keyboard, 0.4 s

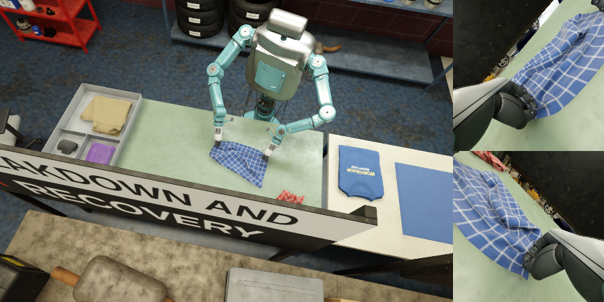R 24 1573 880, -1 100 -8, -13 -8 -99, 0, tips 13 46 120, 18 57 123, 4 55 123. L 340 1572 780, -3 100 -6, 50 7 86, 0, tips 18 -45 121, 26 -56 123, 4 -53 122. Base. Camera 1585, 4 89 46, 100 -5 0

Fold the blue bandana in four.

R> thumb 0 1 0 index 0 -1 0 middle 0 -1 -1 L> f1 thumb 0 -1 0 index -1 -1 1 middle 0 2 0
